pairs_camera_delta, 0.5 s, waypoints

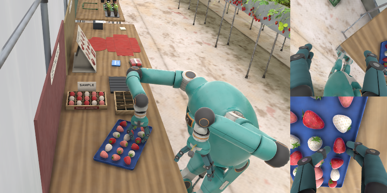R -37 223 1604, -8 86 50, 99 12 -5, 40, tips 0 -29 146, 12 28 146, -12 28 147. L 189 276 1168, -9 86 50, -82 -35 46, 126, tips 0 75 145, 12 -74 147, -12 -74 147. Camera 1027, 8 -86 -50

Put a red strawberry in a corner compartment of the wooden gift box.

R: position x=+0 y=+3 z=+2 grip=-11 thumb thumb_x=+0 thumb_y=+5 thumb_z=+0 index index_x=+0 index_y=-5 index_z=+0 middle middle_x=+0 middle_y=-6 middle_z=+0 | L: rotation rx=-0.1 ry=+0.1 rz=+0.0
